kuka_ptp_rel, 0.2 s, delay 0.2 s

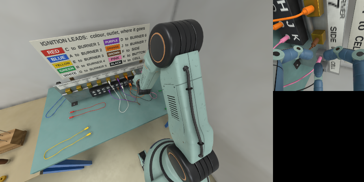R joints 0 29 130 13 -52 29, 585 -43 1014, 90 -18 -39, 21 -60 77, 23, tips 0 -20 132, 16 9 132, -17 9 132. Torso joints 301. Base. Camera 41 181 1547, 57 -24 -78, -38 -92 0

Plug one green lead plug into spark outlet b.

PTP_REL {A1 3.40, A2 -6.69, A3 1.46, A4 1.75, A5 12.18, A6 -11.15}
GRIP(24.9)
